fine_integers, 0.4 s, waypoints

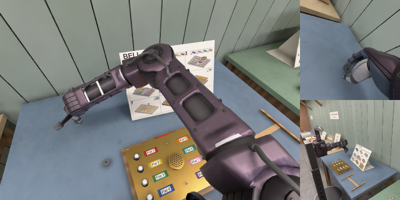R 529 133 69, 0 0 -100, 87 49 0, 19, tips 13 22 104, 20 54 106, 6 52 105, -8 34 48, -18 34 44. Base. Camera 124 -29 565, 61 -24 -76, -36 -93 0
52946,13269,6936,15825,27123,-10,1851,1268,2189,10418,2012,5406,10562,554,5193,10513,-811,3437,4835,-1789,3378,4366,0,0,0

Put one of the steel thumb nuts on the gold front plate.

53067,13127,6910,15825,27123,-13,328,1467,3588,10020,1912,4505,10361,454,4593,10313,-908,3595,4678,-1804,3521,4232,-715,711,-95
